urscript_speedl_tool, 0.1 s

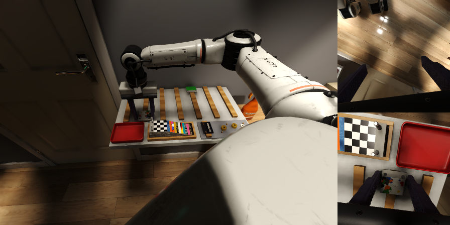R -107 433 397, 0 100 0, -100 0 -7, 63. L -404 203 16, 0 100 0, -76 0 -65, 128. Base. Head -40 46. Camera 457, 0 72 70, 100 0 0

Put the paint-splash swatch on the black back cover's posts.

speedl(in_tool([0.000, 0.000, 0.000, 0.00, 0.00, 0.00]), a=5) # right
rq_move(166) # right
speedl(in_tool([0.000, 0.000, 0.000, 0.00, 0.00, 0.00]), a=5) # left
rq_move(0) # left
set_base([0.000, 0.000, 0.00])
set_head([0.00, 0.00])
